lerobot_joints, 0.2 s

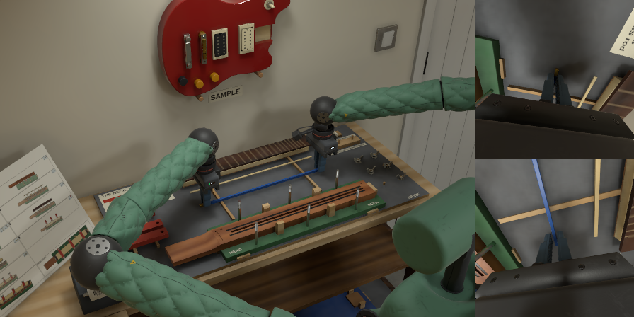R joints 121 38 -122 100 -68 74 -37, 799 -183 39, 0 0 -100, 100 0 0, 12. L joints 104 45 -98 100 99 -90 144, 801 217 39, 0 0 -100, 100 0 0, 6. Torso joints 485. Base. Camera -478 721 1150, 74 -35 -57, -44 -90 -1
{"right_j1.pos": 121.4, "right_j2.pos": 37.6, "right_j3.pos": -122.5, "right_j4.pos": 100.0, "right_j5.pos": -67.8, "right_j6.pos": 74.4, "right_j7.pos": -37.5, "right_grip.pos": 11, "left_j1.pos": 103.6, "left_j2.pos": 45.1, "left_j3.pos": -97.7, "left_j4.pos": 100.0, "left_j5.pos": 99.1, "left_j6.pos": -90.0, "left_j7.pos": 144.2, "left_grip.pos": 6, "t1.pos": 485.4, "forward.pos": 0.0, "left.pos": 0.0, "turn_left.pos": 0.0}

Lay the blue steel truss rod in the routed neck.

{"right_j1.pos": 121.4, "right_j2.pos": 37.6, "right_j3.pos": -122.5, "right_j4.pos": 100.0, "right_j5.pos": -67.8, "right_j6.pos": 74.3, "right_j7.pos": -37.5, "right_grip.pos": 3, "left_j1.pos": 103.6, "left_j2.pos": 45.1, "left_j3.pos": -97.6, "left_j4.pos": 99.8, "left_j5.pos": 99.3, "left_j6.pos": -90.1, "left_j7.pos": 144.0, "left_grip.pos": 0, "t1.pos": 485.4, "forward.pos": 0.0, "left.pos": 0.0, "turn_left.pos": 0.0}
